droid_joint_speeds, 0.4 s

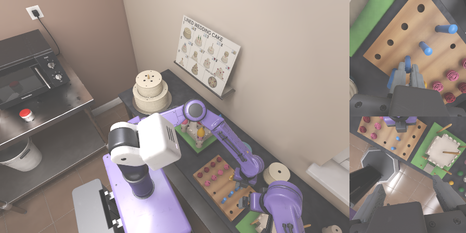R joints 94 65 116 129 -23 -131 64, 373 -198 351, 8 11 -99, 78 -62 0, 94. L joints 105 -4 55 76 -39 -69 -52, 477 -74 98, -6 -6 -100, -70 72 0, 13. Torso joints 765. Base. Camera 61 -216 1073, 26 55 -79, 89 -45 -2

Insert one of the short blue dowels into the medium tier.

[0.00, 0.00, 0.00, 0.00, 0.00, 0.00, 0.00, 0.00, 0.07, 0.02, 0.03, 0.03, 0.06, -0.06, 0.02, 1.00, 0.000, 0.000, 0.000, 0.000]
